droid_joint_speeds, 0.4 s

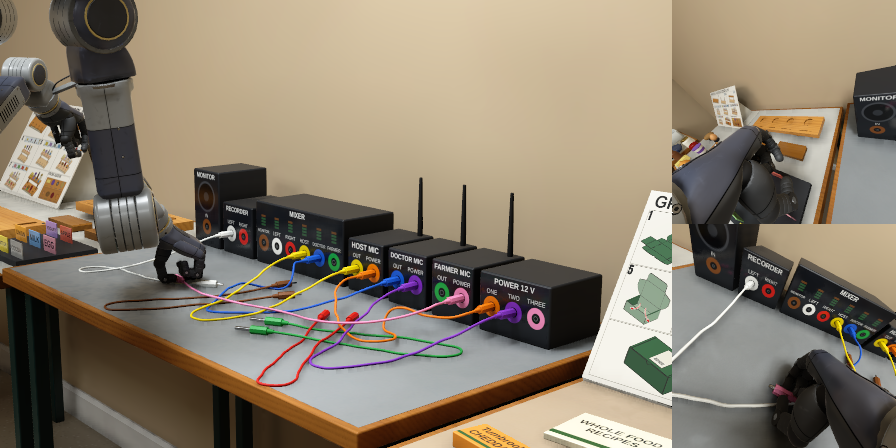R joints 6 7 -67 82 -27 -64 83, 379 71 -2, 4 22 -98, 99 -17 0, 1, tips 18 34 105, 19 57 107, 7 43 72, -10 40 64, -21 39 58. L joints -42 -15 82 126 16 -76 17, 362 423 209, 24 -5 -97, -70 -69 -14, 12, tips 17 -28 106, 17 -66 107, 7 -44 74, -10 -40 66, -22 -39 59. Torso joints 681. Base. Camera -623 -1589 504, 63 75 -20, 77 -64 0

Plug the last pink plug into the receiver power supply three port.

[0.02, -0.02, 0.02, 0.13, 0.02, -0.10, -0.09, 1.00, 0.001, 0.006, -0.006, 0.001, -0.009, -0.008, 0.000, 0.000, -0.007, 0.000, 0.000, -0.007, -0.001, 0.002, -0.008, 0.01, 0.00, -0.01, 0.00, 0.00, 0.00, 0.00, 0.88, 0.000, 0.000, 0.000, 0.000, 0.000, 0.000, 0.000, 0.000, 0.000, 0.000, 0.000, 0.000, 0.000, 0.000, 0.000, 0.000, 0.000, 0.000, 0.000]
